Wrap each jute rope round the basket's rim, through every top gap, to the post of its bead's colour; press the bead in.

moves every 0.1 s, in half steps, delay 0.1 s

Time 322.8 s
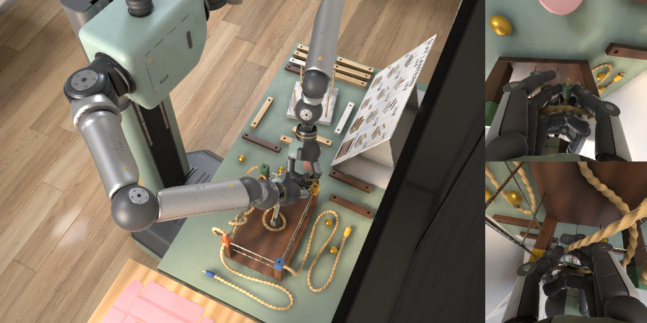C558 R518838433541578548411522539003t500488646i523501642m500509646r477479597e424746375 L521840440492587451592487463012t500517645i523476646m500488646r477522598e544742540

Rt500496499i500510505m500507500
Ri500516504
Ri500515504
Ri500512502
hold
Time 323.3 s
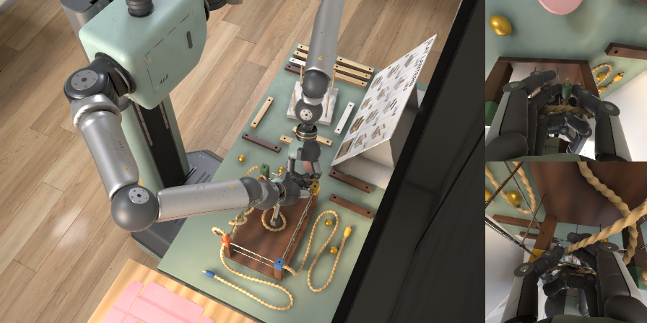C558 R518838433541578548411522539013t500485645i523515646m500516646r477479597e424746375 L521840440492587451592487463011t500516645i523476646m500487647r477522598e544742540

Rt500499500
hold
hold
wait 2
R490478485499500502500 L509488521505500497500
R478454467499500504500 L517472538512502495500
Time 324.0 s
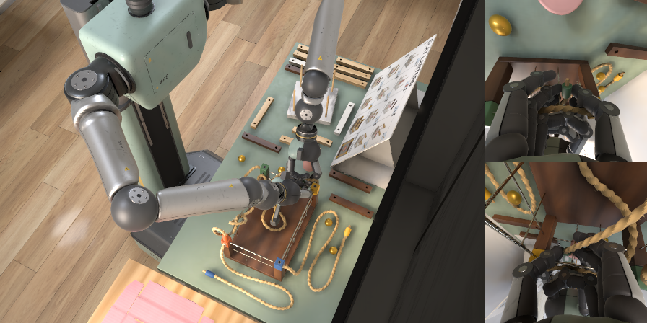C558 R517838433540578548411522539015t500484645i523520647m500516646r477479597e424746375 L521840441492587452592487463011t500516645i523476646m500487647r477522598e544742540

R467440460499502512500 L514452533533502493500
R457436459499502520500 L509438519555500488500e468410390
R454434456500502523500 L508430508566498485500e447404355
R449436451498502522500 L507428506568494488500e431420352
R443444445497500520500 L497430503558482499500e429448373
